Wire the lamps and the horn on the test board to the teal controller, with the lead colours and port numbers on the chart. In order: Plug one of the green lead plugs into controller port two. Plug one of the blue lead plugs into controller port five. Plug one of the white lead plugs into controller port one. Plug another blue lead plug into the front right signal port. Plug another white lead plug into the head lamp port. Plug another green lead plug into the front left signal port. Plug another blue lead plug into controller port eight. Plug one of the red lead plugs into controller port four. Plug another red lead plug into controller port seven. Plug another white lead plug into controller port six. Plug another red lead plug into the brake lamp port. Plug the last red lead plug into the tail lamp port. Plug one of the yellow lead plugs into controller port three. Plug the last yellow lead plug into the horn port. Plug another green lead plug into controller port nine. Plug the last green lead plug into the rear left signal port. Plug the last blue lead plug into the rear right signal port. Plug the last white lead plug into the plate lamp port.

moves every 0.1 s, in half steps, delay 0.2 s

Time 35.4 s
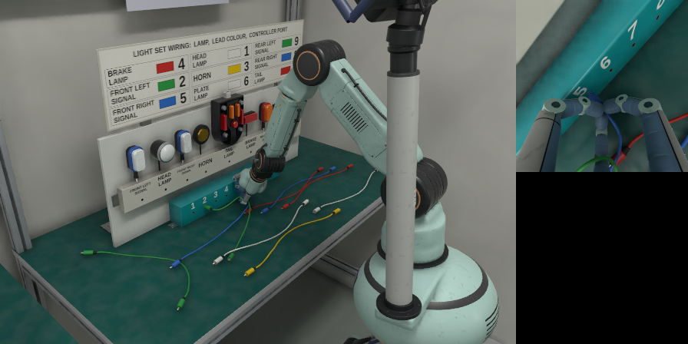C526 R486684584467576556573558465002t500494629i509505633m490505633e534558524

hold
hold
hold
hold
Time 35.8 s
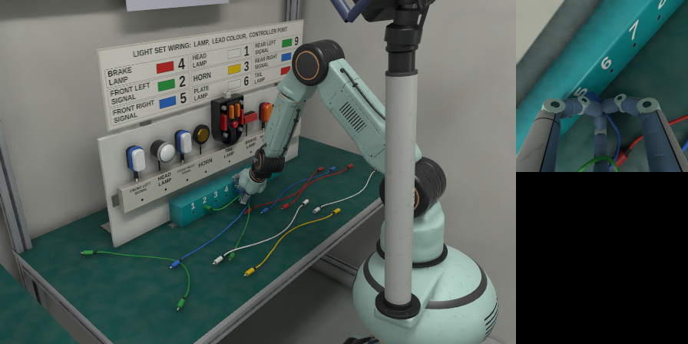C526 R486684584467576556573558465001t500493629i508503634m490503634e534558524

R505500497502500501500
R511500493
Ri488495491
hold
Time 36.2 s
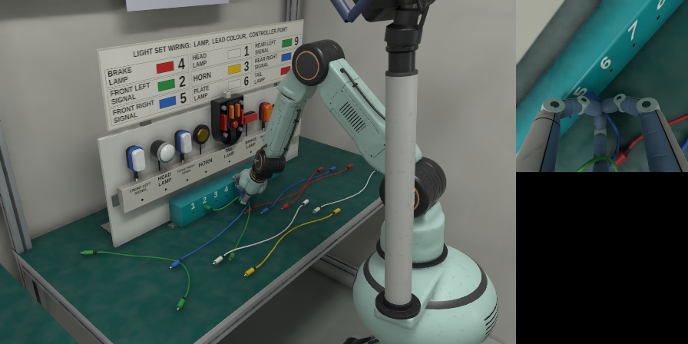C526 R487684584466575557573559465001t500492630i508502634m491502634e534558524

Rt500504498
hold
R504498495m512496492
R507498495t500500499i493499494m507499494
R509500492t500493501i503504497m498504497
R510498490t500488503i510508499m492508499
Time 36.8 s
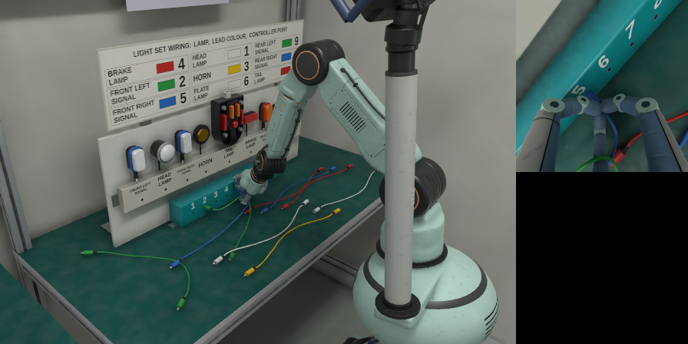C526 R487684583466575557573559465001t500492630i508502634m491501634e534558523

R512498489i512508500m490509499
R512496489t500494502i509506502m491509501
R513494487t500497500i505503501
R511490486t500487501i512507503m486510503
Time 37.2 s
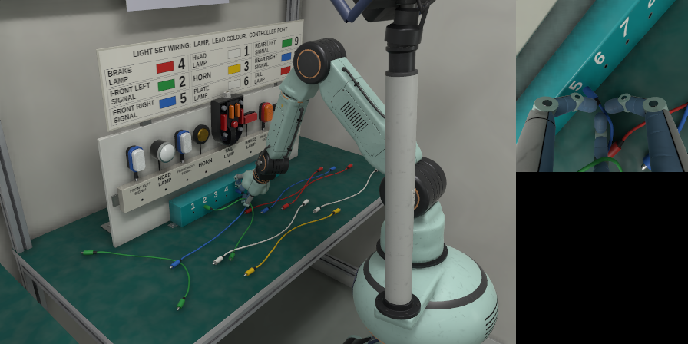C526 R489684582466575557573559465018t500482633i514508632m485507632e535557523

R510484485t500484508i519511513m476515514
R511476481t500470513i528516513m472516513
R515468473498498499500t500475511i522513510m480511510
R516466462495494493500
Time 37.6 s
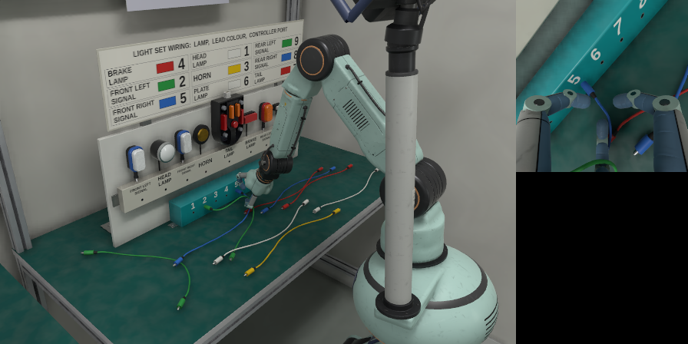C526 R492682579466575557573559465046t500470635i526515637m471517637e537554521

R515468453495490488500
R512474451490486484500
R511480452484484484500t500498500
R508482450479480485500
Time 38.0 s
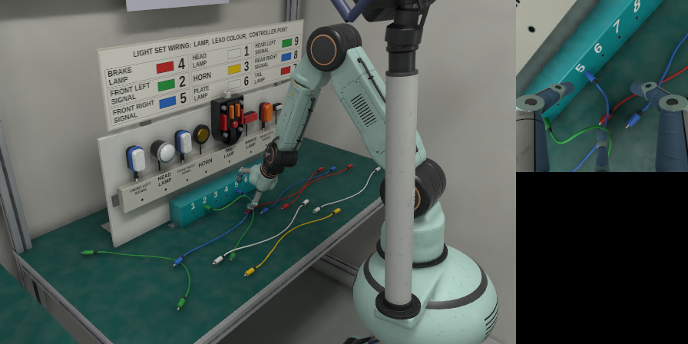C526 R495674570467578554577555467094t500446647i547528647m452528647e542546514

R508484447475476487500
R507486448472476493500
R507490454473476495500
R508492460477480496500
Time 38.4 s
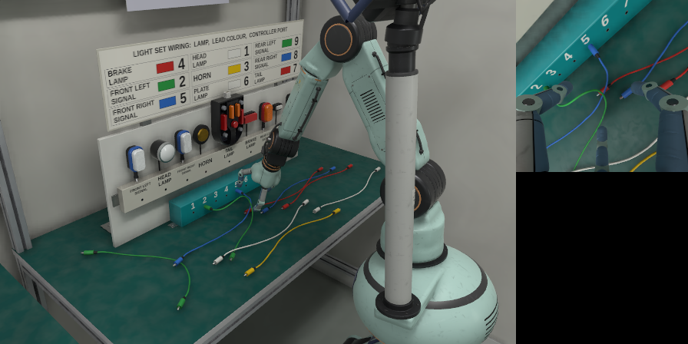C526 R497671559470588537587541473096t500444647i548528647m451528647e549539508

R505494465478482498500
R504496470483486499500
R504496477487488500500
R504496480489492501500
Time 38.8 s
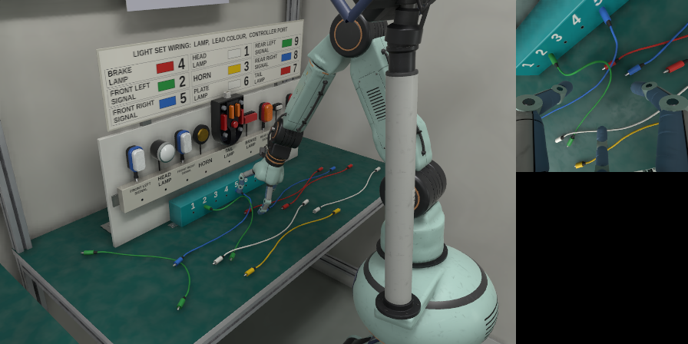C526 R498669549468593518591535479096t500444647i548528647m451528647e553537507

R501496486493496502500
R501498493497498500500
hold
hold
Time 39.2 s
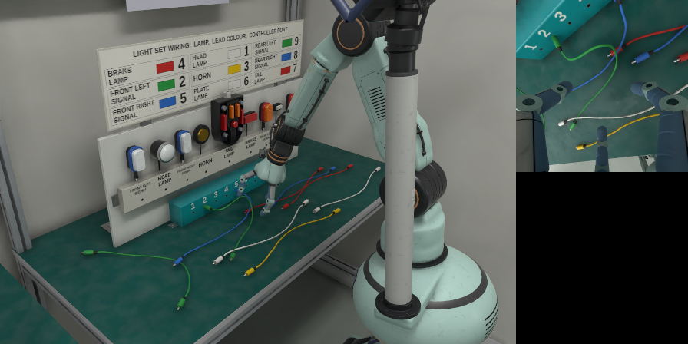C526 R499668544466594506593534483096t500444647i548528647m451528647e554536506

R498490496502498501500t500506500i495497500m505497500
R495478491505494504500t500512500i490494499m510494500
R489478475503480505500i490494499m510494500
R481486461502466504500t500511495i490494494m510494495
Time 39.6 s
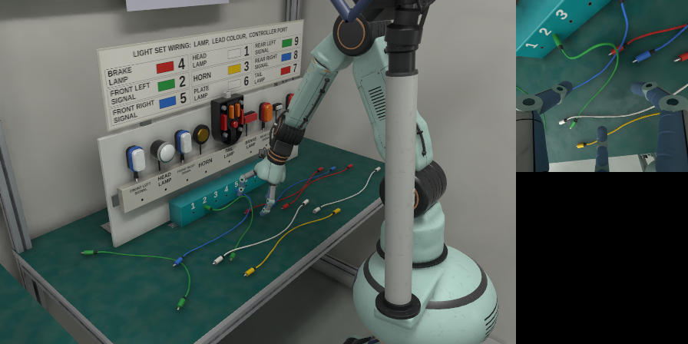C526 R499667543466594506593534484094t500445647i547528647m452528647e555536506

R477500450500454503500t500511491i489493489m510494490
R475510446497448503500t500511488i489493488m511493487
R473516444496444505500t500512490i490494491m510494490
R474520447496444507500i491495496m509495495
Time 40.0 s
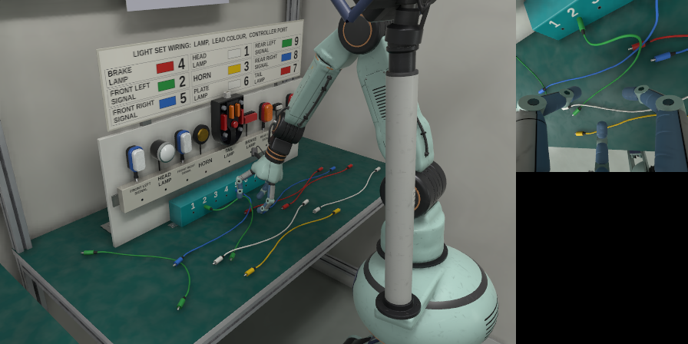C526 R495664535463593500593537507063t500460643i534519641m466520643e556534503

R473526444495444509500i491495499m509495498
R472532443494444511500t500502499i495497500m505497499
R471538445493446512500t500503500i496498500m505497500
R472542446493450512500t500506500m503498500
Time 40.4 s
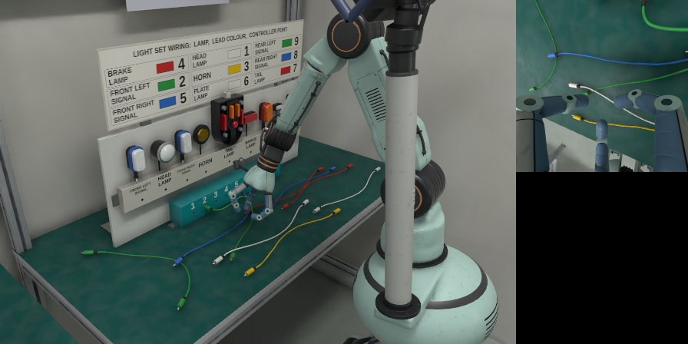C526 R489669522463591481580542544037t500472633i522513633m477513633e550538506

R476546451492462509500t500503500m501500500
R481548461493474505500t500503498i497498498m503499498
R486540476494486501500t500503500i499500500m501500500
R492528488497494497500t500502499i497498498m503498498
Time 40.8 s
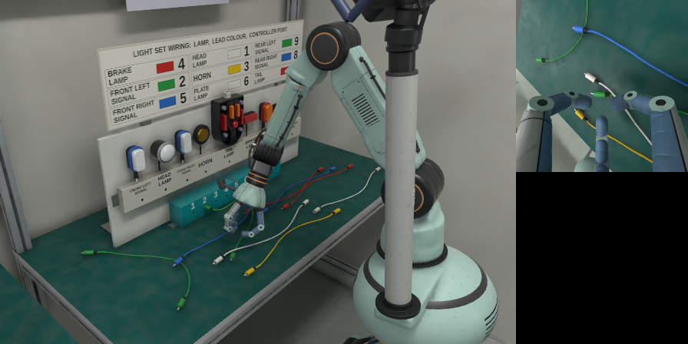C526 R483678509466587463556550566028t500477633i518511633m481511633e539546511

R498514496t500504498i494497497m506496497
Rt500501500i499499500m501499500
R500500500i502501502m498501502
hold
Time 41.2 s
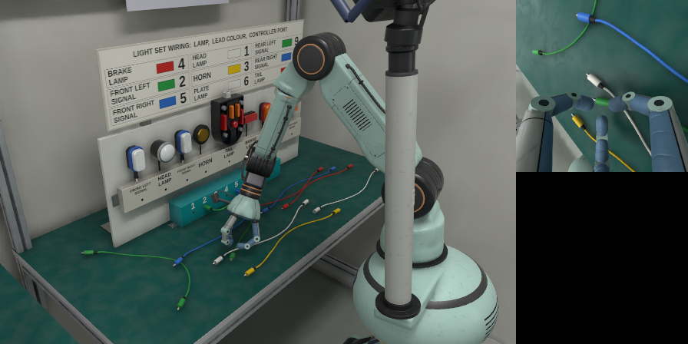C526 R481684506470586459551551569022t500479632i515509631m484509631e533552513

R497500497
R483504486
R465510473499502502500
R456516466
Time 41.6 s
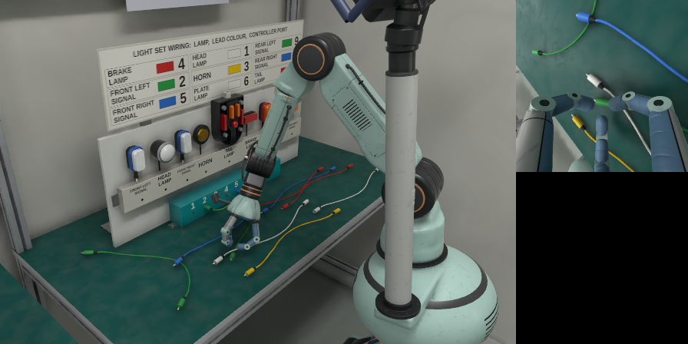C526 R481684506469586459551551569024t500480632i517510633m483510633e533552512

R456520466500502500500
R466522475
R482522485500502500500t500505501i495497500m505497500
R492516494
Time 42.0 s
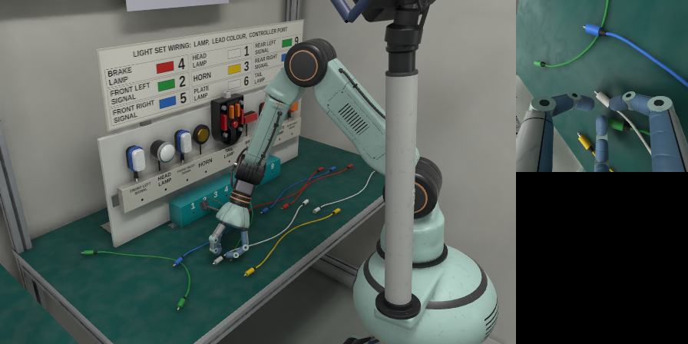C526 R472688499469586459552551568024t500480632i517510633m483510633e527556509

R498512499t500505500
R499506502t500505500i495497500m505498500
R499502502t500504500i499500500m501501500
Rt500504500
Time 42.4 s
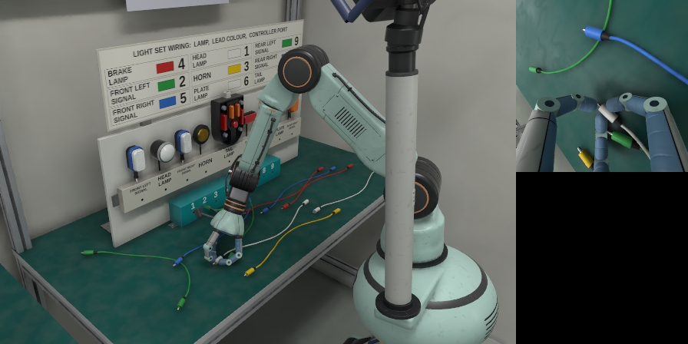C526 R470691497469586459553551568015t500484633i513507633m486507633e524559509

Rt500505499
Rt500505500
R498500499t500501499i497498498m503499498
R498486496t500502498i494496496m506497496
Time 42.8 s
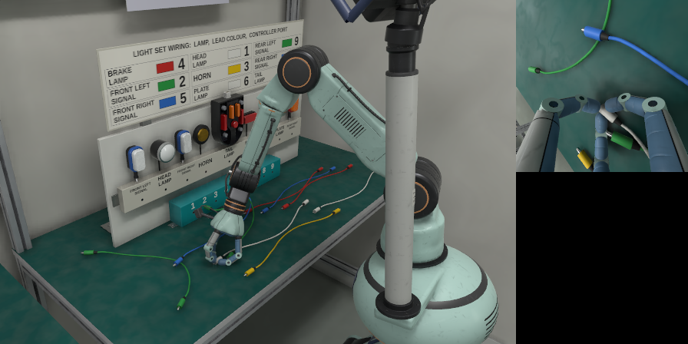C526 R470692497469586459553551568011t500489633i512507633m486507633e523559509

R496474489500498500500
R493476481500494500500t500503498i493497496m507496496
R490484474500492500500t500503498i492497496
R489496473500492500500i492497495m508496495
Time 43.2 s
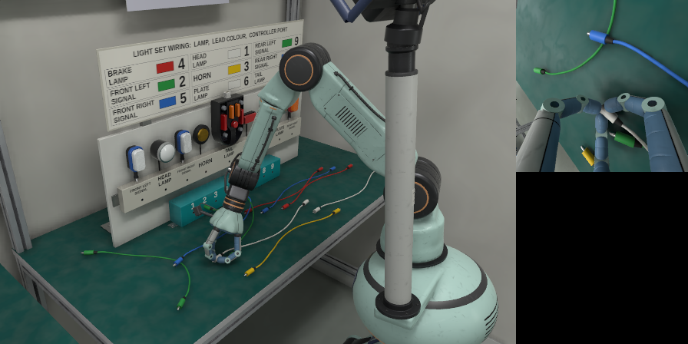C526 R469689496469586459552551568009t500490632i512506632m487507632e525557508

R489508475500492500500i493498496m507497496
R491520480t500501500i498499499m502499499
R494526485499496502500t500499500i501501500m499501500
R498518490t500496500i503502500m497502500
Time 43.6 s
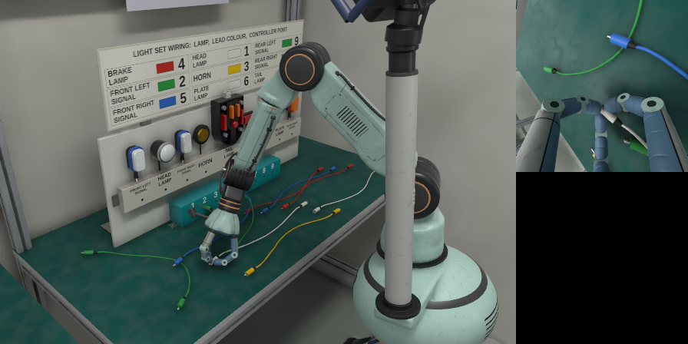C526 R467687491471586458549551571008t500490632i511506633m487506633e524557505

R500506497500500500500t500494500i505503500m495503500
R500498500t500491500i507504499m493505499
R500496500i504503500m497503500
R500488500t500495500m500501500
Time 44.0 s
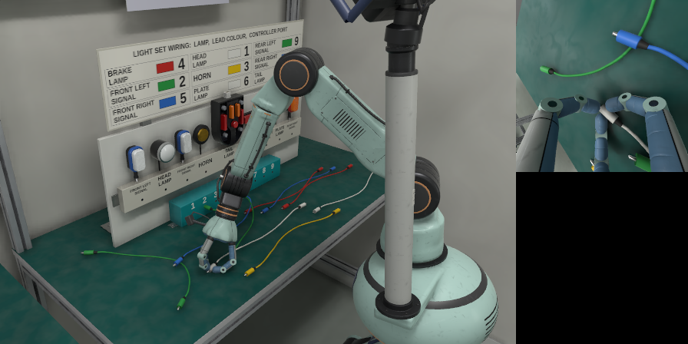C526 R466691488472585457547552572013t500488632i513507633m485507633e521559505

R505480504
R520474519
R537474536
R545480543
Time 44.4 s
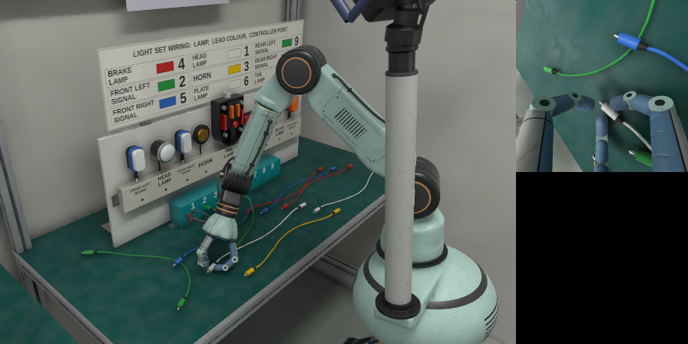C526 R466689488472586457547552572025t500480632i518510633m482510632e523557504

R545488540
R526496525
R509500508
hold
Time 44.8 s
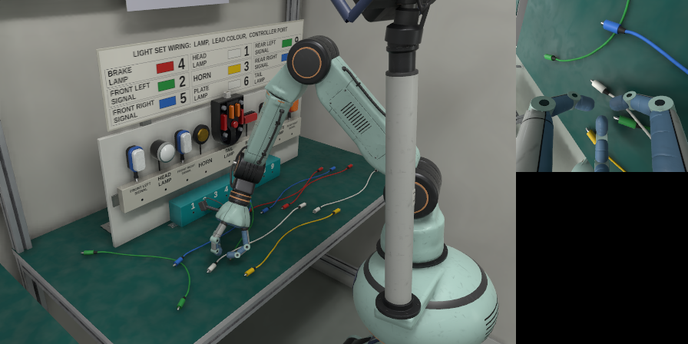C526 R476684497471585457547552571025t500480632i518510633m482510632e529553508

hold
R486504491500498500500
R474510484500496500500
R468518479
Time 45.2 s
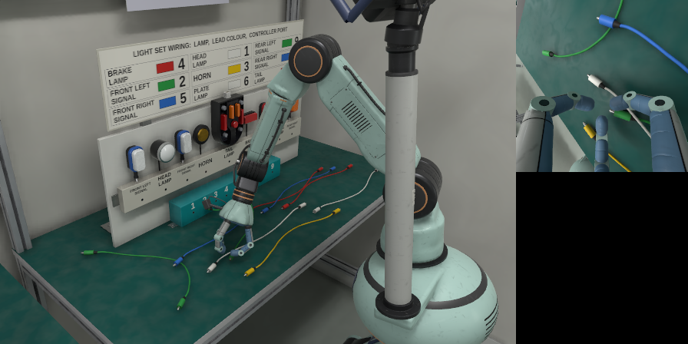C526 R477684498472586457547552572025t500480632i518510633m482510632e530552509

R468522479500496500500
R476524485
R486524491t500505500i496497500m504498500
R495520496
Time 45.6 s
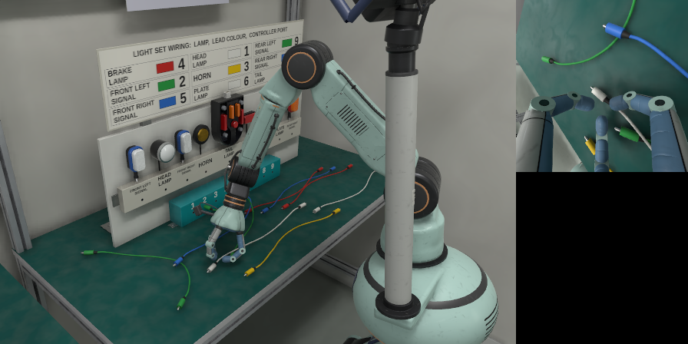C526 R471687493473586456545552573025t500480632i518510633m482510632e525556507

R498512499t500505500i495497500m504498500
R500506500t500504501i495498500m504498500
Rt500498501i495498500m504498500
Ri495498500m504498500
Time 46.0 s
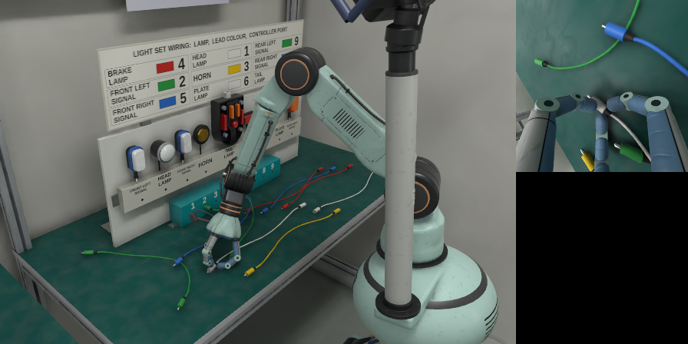C526 R469691492473586456544552573016t500484632i514508633m486508632e522560507

Ri499500500m504497500
Rt500501500i498499498m502499499
R498504499t500505498i496498497m504499497
Ri496498497
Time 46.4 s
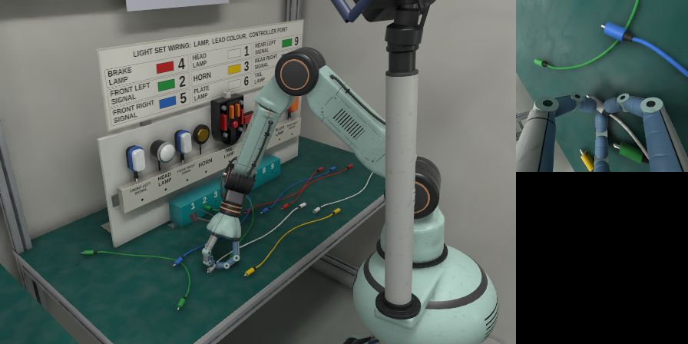C526 R469692492473586456544552573012t500483632i511506633m488506633e522560508

hold
R500498500t500501500m504498497
R501490498
R500470497t500501500i495498497m504498497
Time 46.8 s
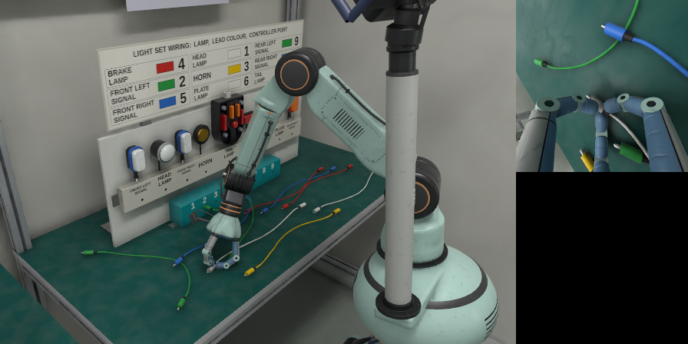C526 R469692492473586456544552573010t500486630i511506633m488506632e522560508

R500456500i495498497m504498498
R500468500t500502500m505498498
R500488500t500502499i494498496m506498496
Rt500502499i494497496m507498496
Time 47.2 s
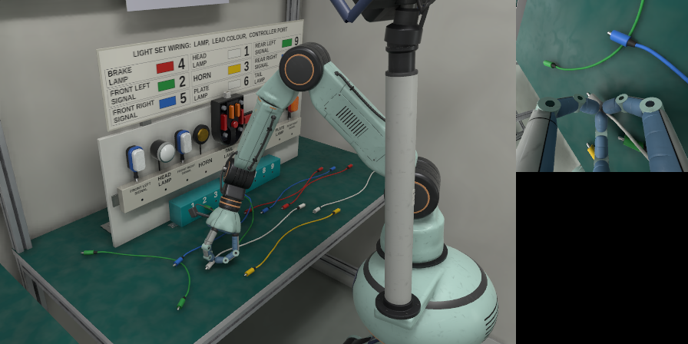C526 R469686492473586456544552573007t500487630i509504632m490505631e525556506

Rt500502499i493497495m508497495
Rt500503499i491496495
Rt500504499i491496494m509496494
hold
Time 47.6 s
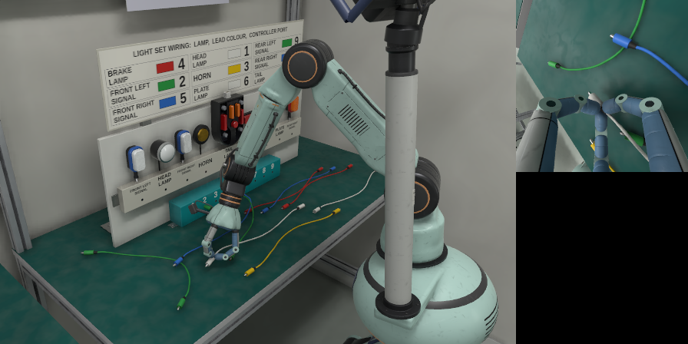C526 R469684492473586456545552573006t500488630i509504632m490504632e526555506

Ri491496494
Rt500502500i490497494m510497494
hold
hold
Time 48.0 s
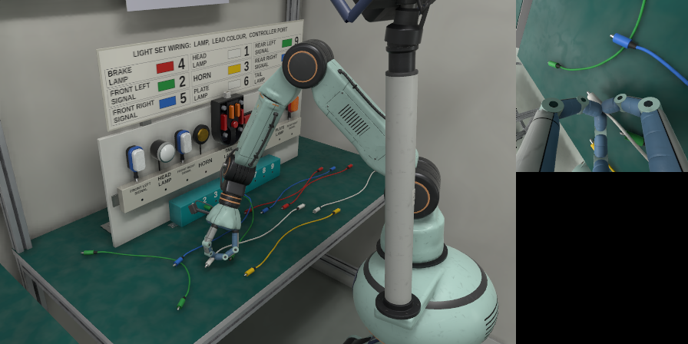C526 R469684492473586456545552573003t500491629i509503632m490503632e526555506

R496490492502498501500t500502500i489496493m510496493
R490478481500498503500
R475466461495502506500
R463460444490512510500m511496493
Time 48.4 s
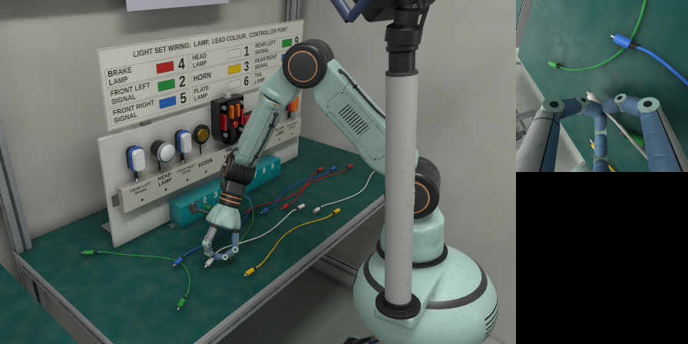C526 R468684492473586456544552574002t500492629i509503633m490503632e526554505

R459462440480528509500
R458464447472542505500
R466474469472550503500
R475482490473554501500
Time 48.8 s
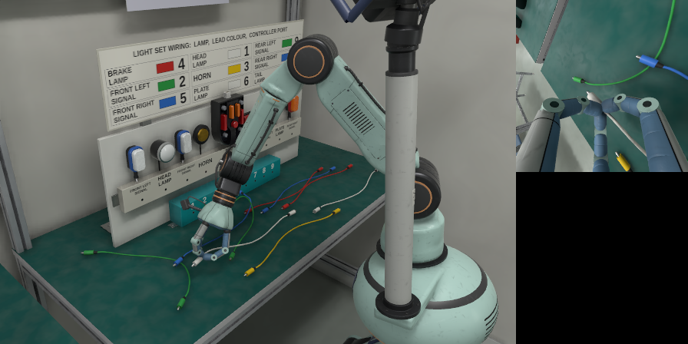C526 R462677482466582453546558568002t500492629i509503633m490503633e528551500

R484490510474554500500
R488496527478556498500
R492500540480556496500
R499504551483556496500
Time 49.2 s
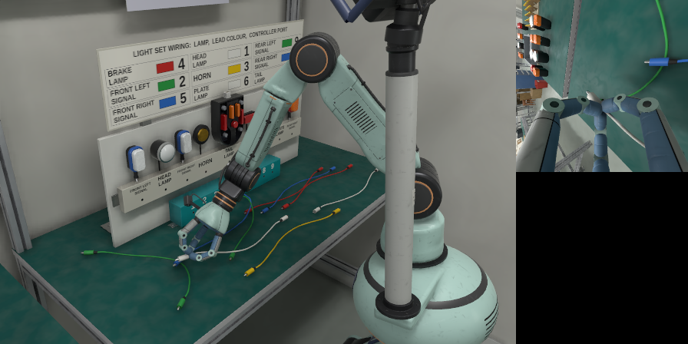C526 R455671477445570455566570528002t500492629i509503633m491503633e528549498

R503508565485558496500
R507512576485558496500
R510516589488558495500
R512520598493558496500
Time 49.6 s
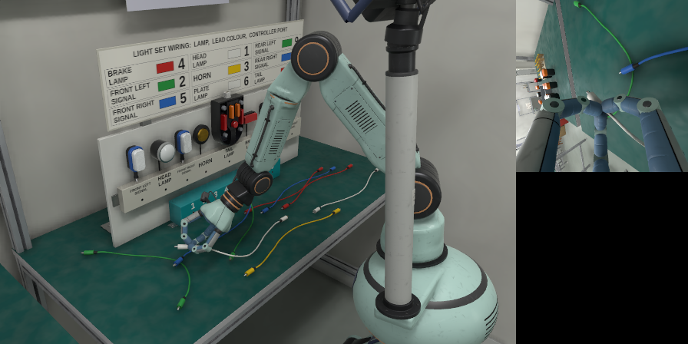C526 R454672489431567473572569488002t500492629i509503633m491503633e529549500

R514524605495554496500
R515526611495552496500
R513526610497546497500
R510526604500540500500
